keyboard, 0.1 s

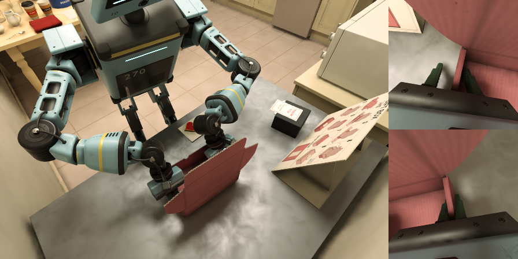R -76 729 276, 32 83 -45, -82 0 -58, 9. L 122 731 414, 46 82 -33, -77 20 -60, 50. Base. Camera 1555, -2 77 64, 100 3 0

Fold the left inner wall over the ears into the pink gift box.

R> a1 r1 z27 L> a1 r3 s1 k1 j1 x7
